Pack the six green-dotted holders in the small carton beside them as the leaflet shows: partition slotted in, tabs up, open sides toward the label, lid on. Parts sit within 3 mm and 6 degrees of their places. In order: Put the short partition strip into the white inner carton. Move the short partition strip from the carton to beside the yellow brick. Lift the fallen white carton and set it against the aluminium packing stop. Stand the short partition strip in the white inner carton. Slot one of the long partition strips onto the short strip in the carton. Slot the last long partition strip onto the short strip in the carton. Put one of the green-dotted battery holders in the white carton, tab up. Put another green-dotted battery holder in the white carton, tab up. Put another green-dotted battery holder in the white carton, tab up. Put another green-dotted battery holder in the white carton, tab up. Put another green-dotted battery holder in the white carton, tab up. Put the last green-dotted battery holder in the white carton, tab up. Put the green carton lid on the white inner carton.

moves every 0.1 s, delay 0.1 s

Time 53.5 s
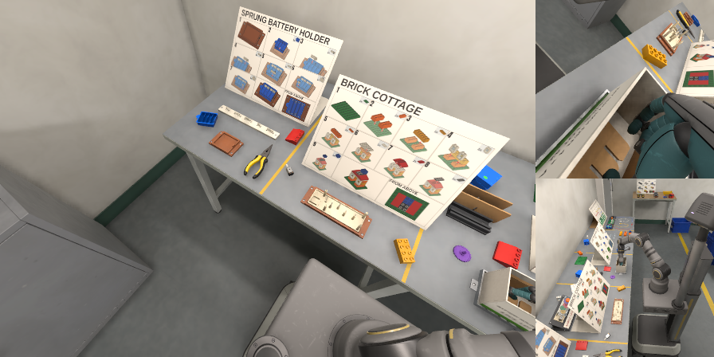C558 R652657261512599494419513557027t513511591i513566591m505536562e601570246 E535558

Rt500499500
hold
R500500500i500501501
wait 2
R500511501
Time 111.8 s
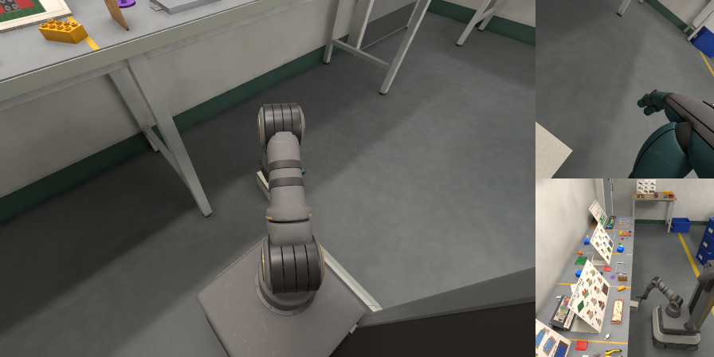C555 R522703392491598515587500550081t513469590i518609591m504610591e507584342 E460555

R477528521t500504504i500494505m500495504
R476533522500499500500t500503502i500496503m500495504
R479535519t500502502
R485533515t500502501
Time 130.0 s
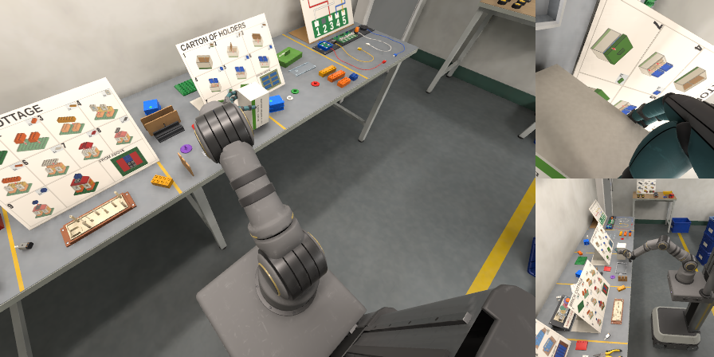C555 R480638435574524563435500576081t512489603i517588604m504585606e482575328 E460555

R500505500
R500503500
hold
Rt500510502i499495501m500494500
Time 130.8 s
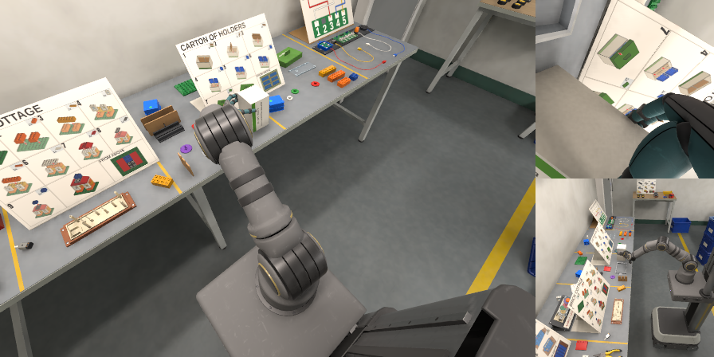C555 R480640435573524563435500576081t512487602i517589604m503585606e482576328 E460555

Ri500503498m500503499
Rt501498499i500506496m500506497
Rt501492495i501515491m500512494
Rt502488491i501519486m500514492
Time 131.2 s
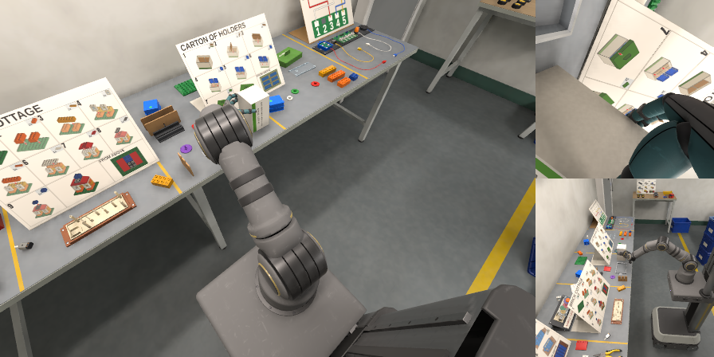C555 R480640435573524563435500576081t512484601i517590604m503589605e482576328 E460555

Rt501491493i501515488
Rt500497497i501505495m500506496
Rt498500500i500497501
Rt499502501
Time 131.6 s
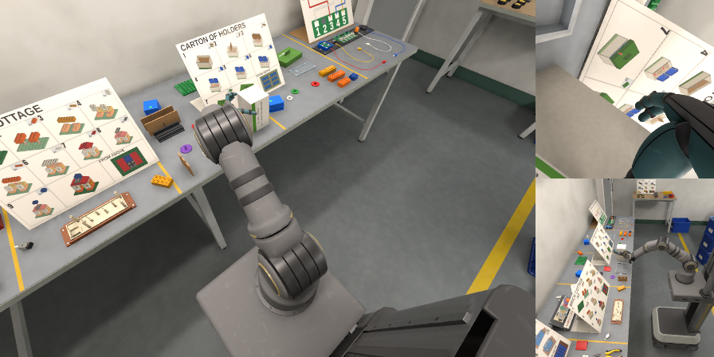C555 R480640435573524563435500576081t514474594i518607592m503602597e482576328 E460555

hold
Ri500499501
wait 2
R496498497
R491496492
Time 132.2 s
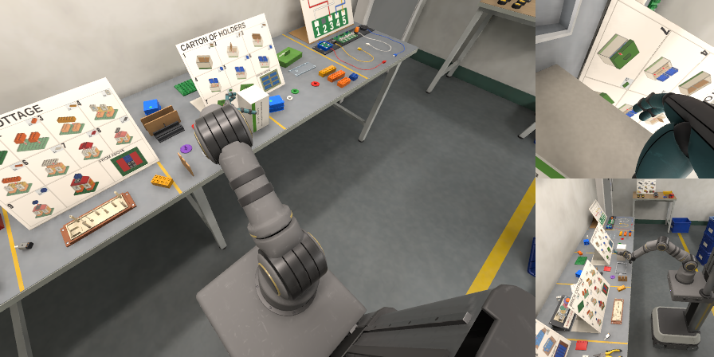C555 R480640435573524563435500576081t513476595i518603595m503603597e482576328 E460555

R483491485
R479488481
R483489485
R491495492
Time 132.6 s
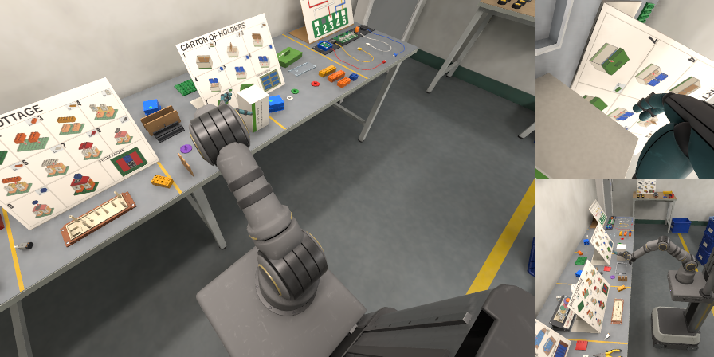C555 R475638431573524564435500576081t513476595i518603595m503603597e480574325 E460555

hold
hold
hold
R498490498494500506500
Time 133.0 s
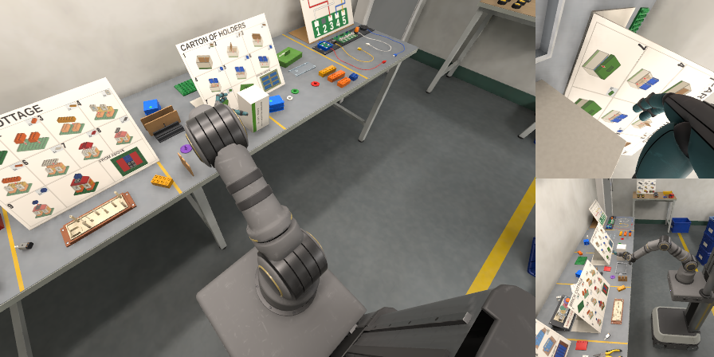C555 R473637429573524563435500576081t513476595i518603595m503603597e480572324 E460555

R495480495489500512500
R492469491484500519500
R490465489482500523500
R491464486483498526500
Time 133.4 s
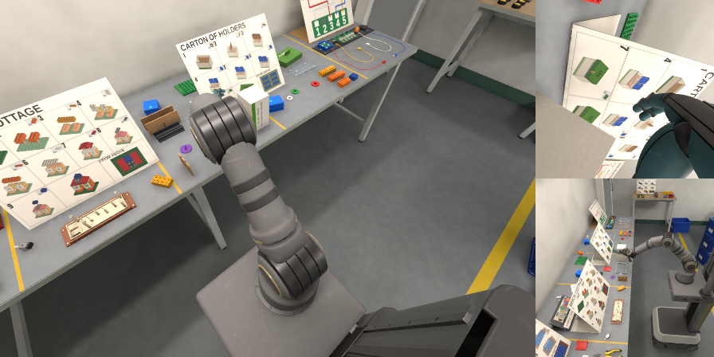C555 R470629426567547557435500576081t513476595i518603595m503603597e486564319 E460555

R492464483486496527500
R495466478490495528500
R497469475493494529500
R499473472496493530500
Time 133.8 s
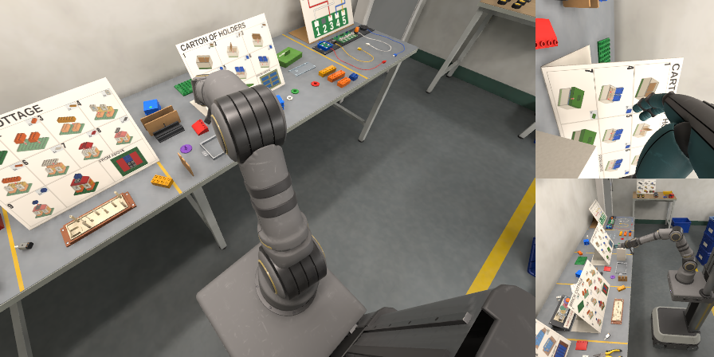C555 R467617419543574552433488573081t513476595i518603595m503603597e497554311 E460555

R501476471498493530500
R501479470498494530500
R501481470497494530500
R500485471494494529500
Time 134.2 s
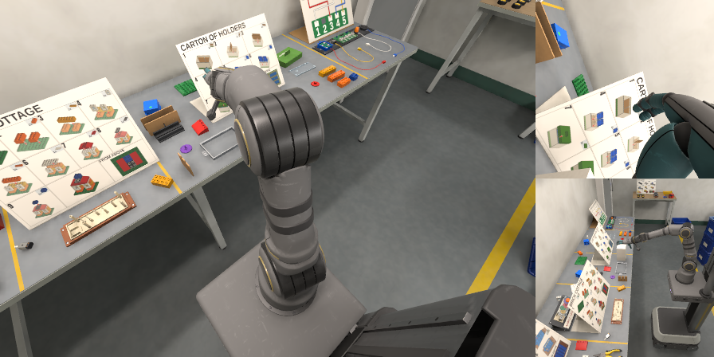C555 R466609408509584553436464568081t513476595i518603595m503603597e506549299 E460555

R500489471490493528500
R498495473484493526500
R498500475480493524500
R497504477477493522500
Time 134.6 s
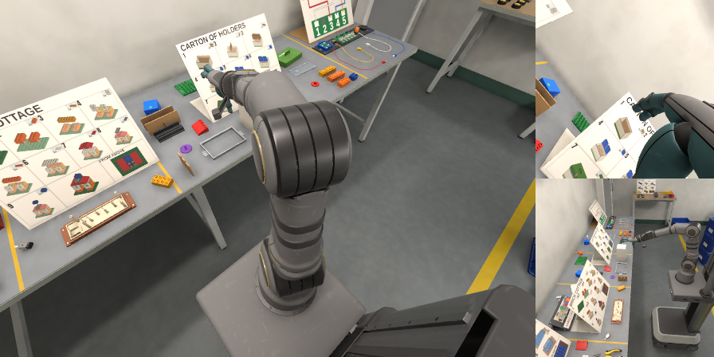C555 R464605399479588542443454568081t513476595i518603595m503603597e509547293 E460555

R497506479476493520500
R496507482475493518500
R495509484474492516500
R495511486473492515500
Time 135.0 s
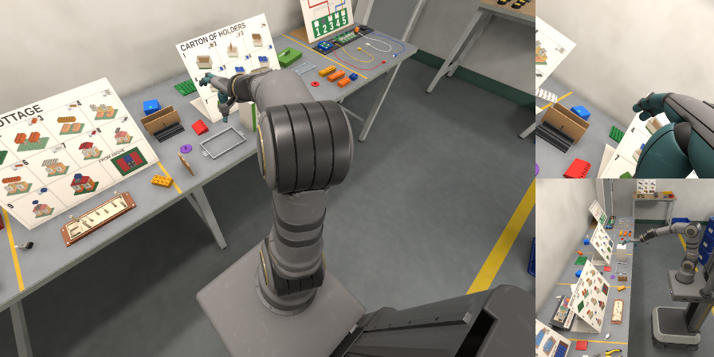C555 R462607391455588514447461576081t513476595i518603595m503603597e510547294 E460555

R495512487473492514500
R494514488472492513500
R494515488472491512500
R493515488472491512500
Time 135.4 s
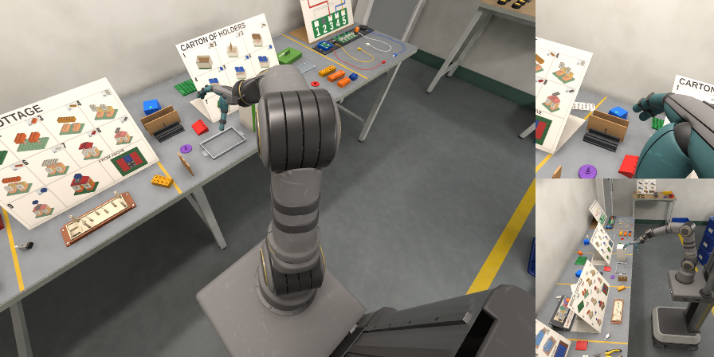C555 R459611385441578480444479580081t513476595i518603595m503603597e509549302 E460555

R494515489473491512500
R494514489475492512500
R494513491478493511500
R496508494486496507500
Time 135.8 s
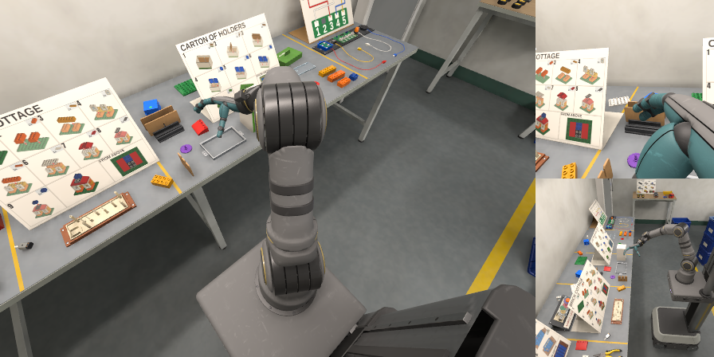C555 R457616379435555448437498577081t513476595i518603595m503603597e508555316 E460555

hold
hold
hold
hold
B501498500
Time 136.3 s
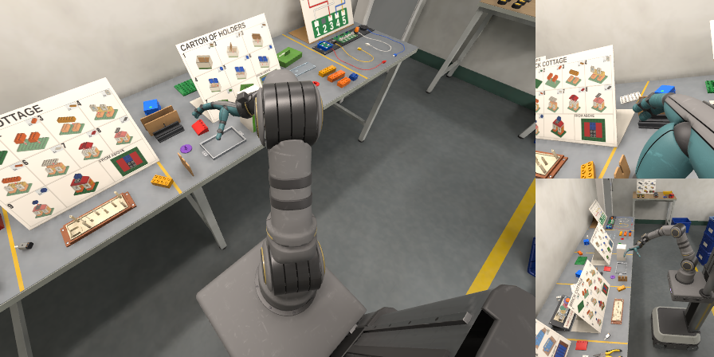C555 R456617378434550444436500577081t513476595i518603595m503603597e508557318 E460555

B503491500
B506480500
B510469500
B514460500
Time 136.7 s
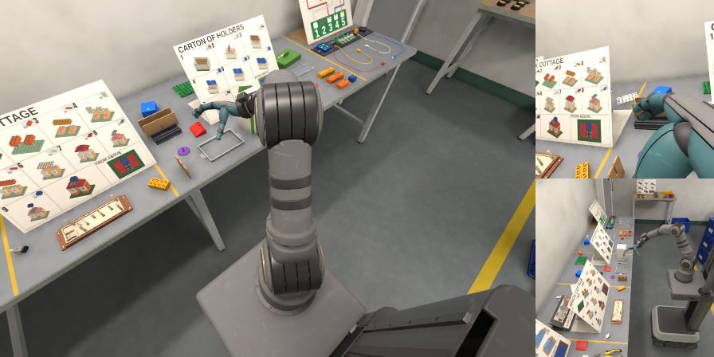C555 R456617378434551445436500577081t513476595i518603595m503603597e508556317 E460555

B517451500
B518444500
B520439499
B522435499
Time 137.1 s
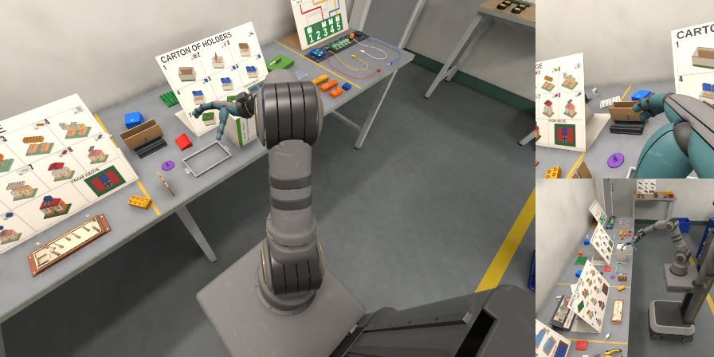C555 R456617378434550444436500577081t513476595i518603595m503603597e507556315 E460555

B523433500
B522433500
B521435500
B520439500
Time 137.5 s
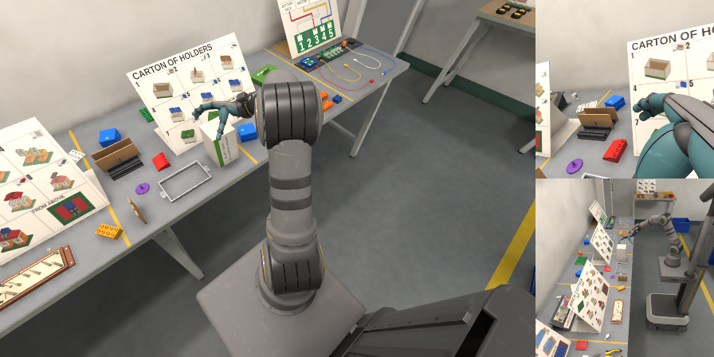C555 R456617378434550444436500577081t513476595i518603595m503603597e508557318 E460555

B519444500
B517451499
B514459499
B510469500
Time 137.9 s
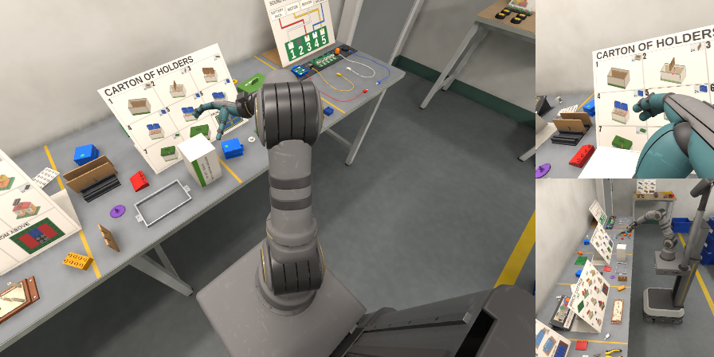C555 R456617378434550444436500577081t513476595i518603595m503603597e507557315 E460555

B507479500
B503490500
hold
hold
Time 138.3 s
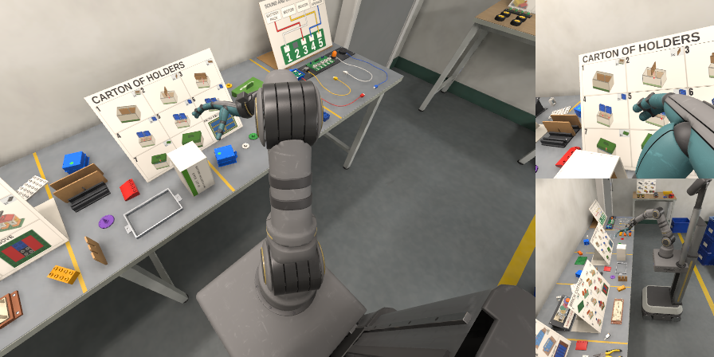C555 R456617378434550444436500577081t513476595i518603595m503603597e508557317 E460555

hold
hold
R500510500t500501501i500499501m500499501
R499521500t500502501
R498535499500501500500t500508504i500495502m500496501
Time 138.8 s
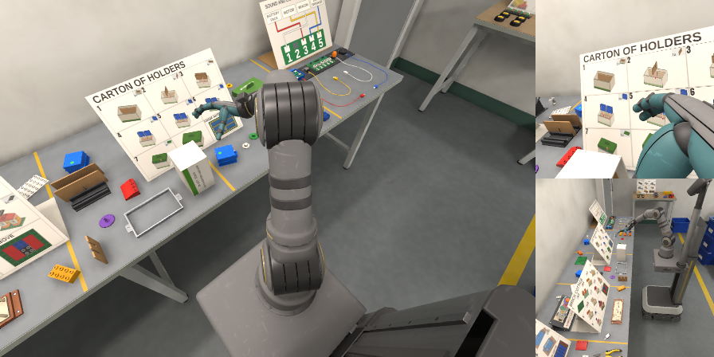C555 R456619378434550444436500577081t513477596i518603596m503603597e508557319 E460555

R498542499t500502501i500498501m500498501
R497545498t500499499i500500501m500501500
R496542497500501500500i500502500m500502500
R495537496
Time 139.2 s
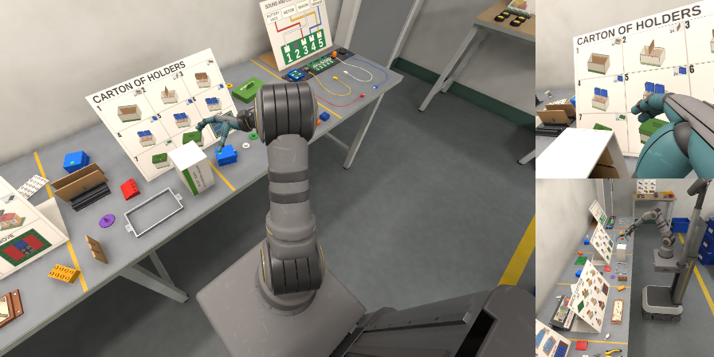C555 R455631378433550445436500577081t513480597i518600597m503601598e508561324 E460555

R494531495
R494527495t500499500
R494522495
R496514497
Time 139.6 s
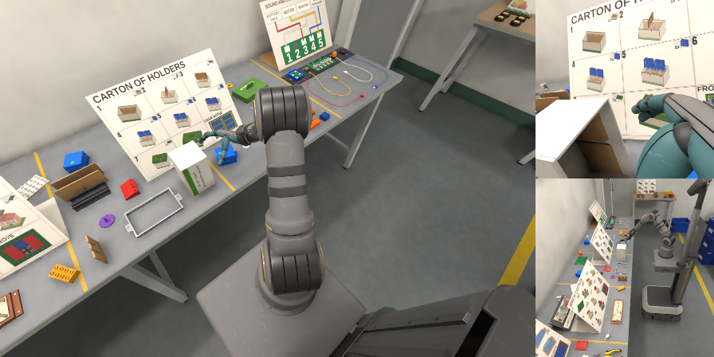C555 R453643376433550445437500578081t513478596i518601597m503602598e507566329 E460555

hold
R499501500
hold
hold
R494504495500501500500
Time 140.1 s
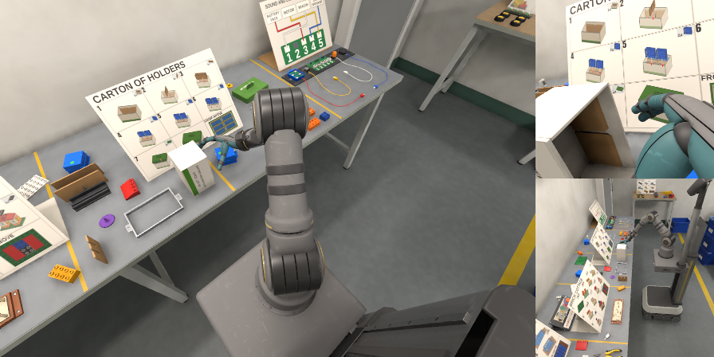C555 R452647375433550445437500578081t512477596i518601597m503602598e506567330 E460555

R488509490500502500500
R485511488
R488509491
R493505495
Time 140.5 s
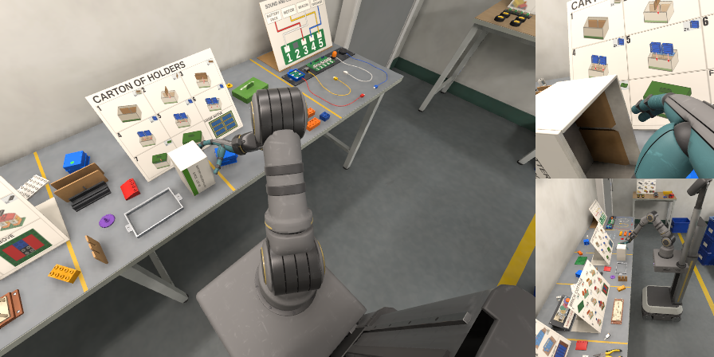C555 R449649373432550447438500579081t512477596i518601597m503602598e505567330 E460555

hold
hold
Rt500502501i500495503m500496502
Rt500505503i500493504m500494503
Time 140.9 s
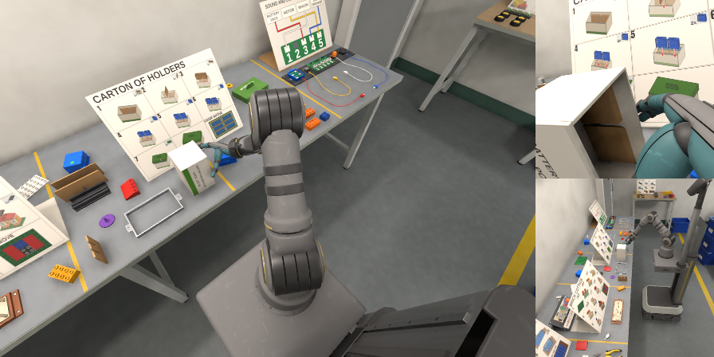C555 R447651371432550447438500579081t512477596i518601597m503602598e505567330 E460555

Ri500493504m500494503
Ri500494503m500495503
Rt500502501i500495503m500496503
Rt500502501i500495503m500496503
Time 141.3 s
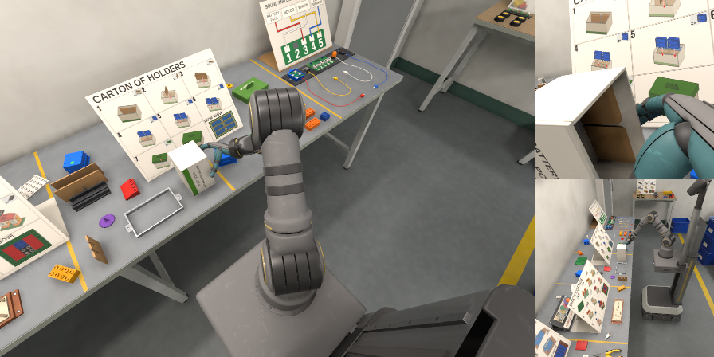C555 R447651371432550447438500579081t512482599i518594602m503595602e505567330 E460555

Rt500502501i500495502m500495502
Rt500503502i500494502m500495502
Rt500499499i500499500m500495501
Ri500502499m500496501
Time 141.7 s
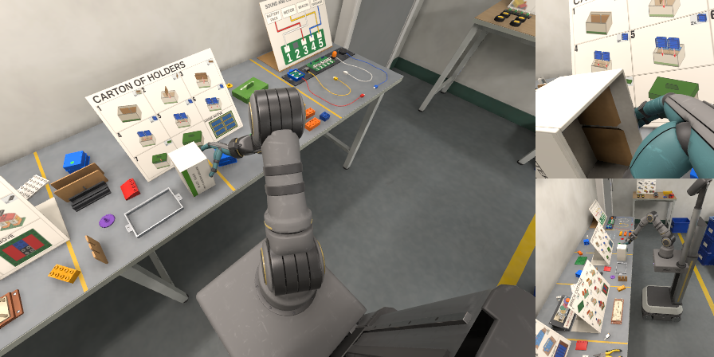C555 R447651371432550447438500579081t512484600i517589604m503591604e505567330 E460555

Ri500503499m500495500
Rm500495500
Rm500495500
Rm500494500
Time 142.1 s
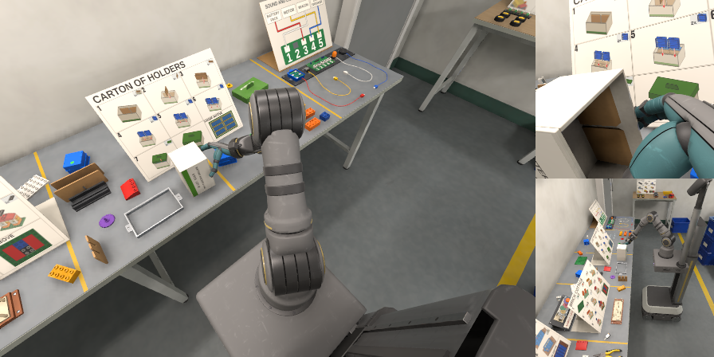C555 R447651371432550447438500579081t512483599i518591603m503585605e505567330 E460555

Rm500495500
Rt500501501i500499500m500499500
Rt500507503i500495501m500499500
Rt500513505i500492503m500497501
Rt500516505i500490503m500494501
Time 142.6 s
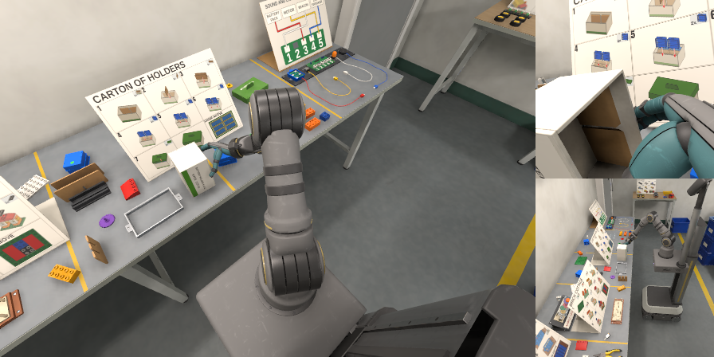C555 R447651371432550447438500579081t513485600i517588604m503583605e505567330 E460555

R500500500t500513503m500491500
R500499500t500514503i500489503m500489499
R500496500
R500492500t499512503m500488500
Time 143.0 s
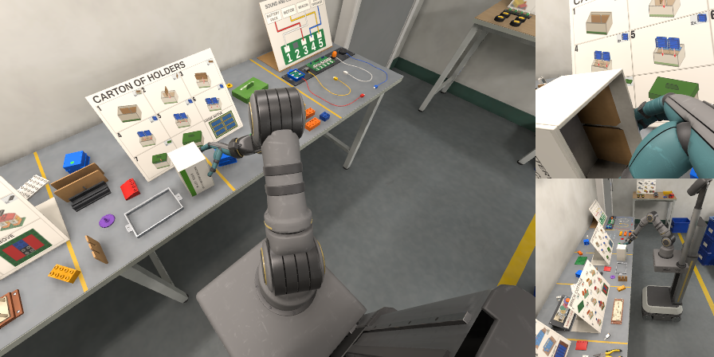C555 R447651371432550447438500579081t513488602i518587605m503583605e505567330 E460555

R500486500i500488503m500489500
R500481500
R500478500
R500478500t499515503i499491502m501492500
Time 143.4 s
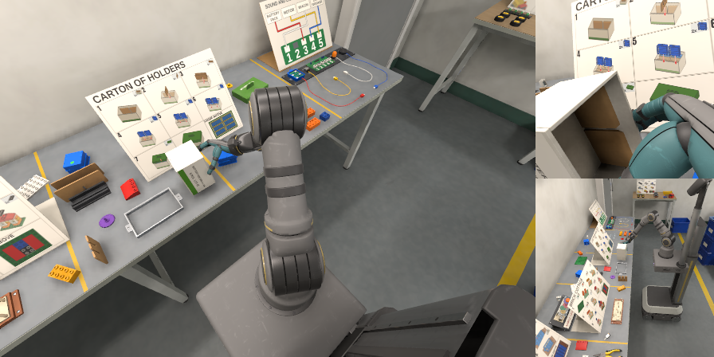C555 R447647371432550447438500579081t513486602i518586605m503581605e505565328 E460555

R500485500
R500492500
Rt498513502m501490499
hold
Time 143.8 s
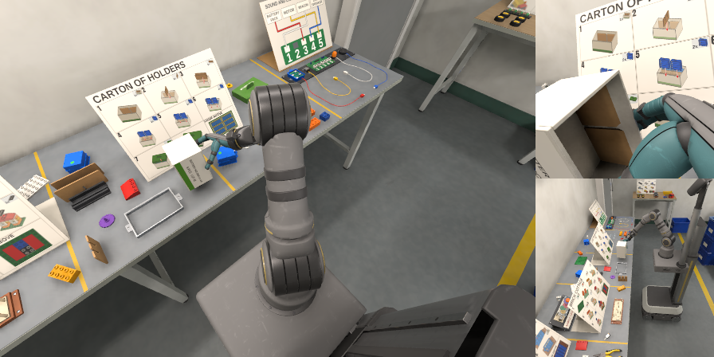C555 R447641371432550447438500579081t513488602i518587605m503582605e505562325 E460555

hold
R498489500503500495500t498510502i500488503m500488500
R496479497506499489500
R489471491507497481500
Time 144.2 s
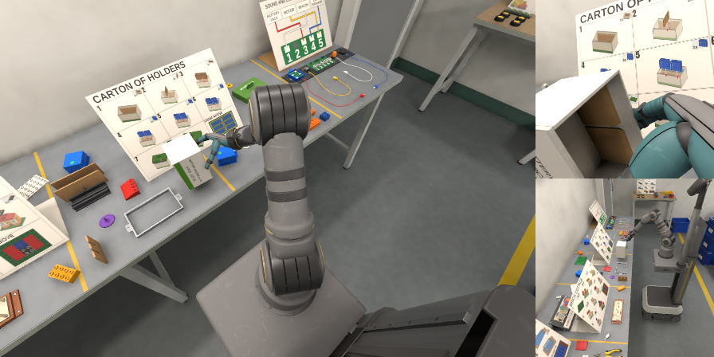C555 R447639371434553448438501579081t512488603i518588605m503583605e505559321 E460555

R483472485505495475500
R476474481503494471500
R473477479502494470500
R472481478504495470500
